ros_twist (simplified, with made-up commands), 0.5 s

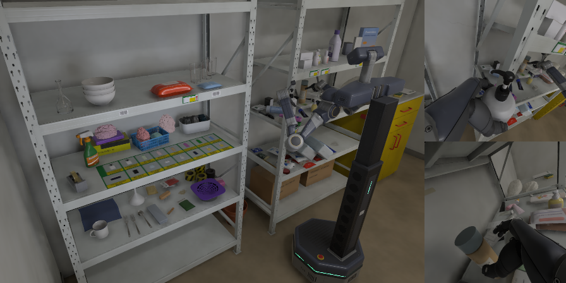R 753 -428 160, 86 5 -50, 6 -100 0, 74, tips 15 3 124, 24 91 126, 6 91 125, -10 40 66, -22 39 60. L 375 219 261, -9 -77 -64, -99 12 0, 69, tips 15 -5 124, 23 -89 125, 6 -90 125, -10 -43 56, -22 -42 51. Base. Camera -892 1645 942, 75 -47 -47, -54 -84 0

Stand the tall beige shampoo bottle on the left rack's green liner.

right_twist: {linear: {x: 0.063, y: 0.014, z: -0.043}, angular: {x: -0.01, y: 0.01, z: 0.00}}
right_gripper: {position: 0.074}
right_thumb: {thumb_x: 0.000, thumb_y: 0.000, thumb_z: 0.000}
right_index: {index_x: 0.000, index_y: 0.000, index_z: 0.000}
right_middle: {middle_x: 0.000, middle_y: 0.000, middle_z: 0.000}
right_ring: {ring_x: 0.000, ring_y: 0.000, ring_z: 0.000}
right_little: {little_x: 0.000, little_y: 0.000, little_z: 0.000}
left_twist: {linear: {x: 0.001, y: 0.000, z: 0.000}, angular: {x: 0.00, y: 0.00, z: 0.00}}
left_gripper: {position: 0.055}
left_thumb: {thumb_x: 0.000, thumb_y: 0.000, thumb_z: 0.000}
left_index: {index_x: 0.000, index_y: 0.000, index_z: 0.000}
left_middle: {middle_x: 0.000, middle_y: 0.000, middle_z: 0.000}
left_ring: {ring_x: 0.000, ring_y: 0.000, ring_z: 0.000}
left_little: {little_x: 0.000, little_y: 0.000, little_z: 0.000}
cmd_vel: {linear: {x: 0.000, y: 0.000}, angular: {z: 0.000}}
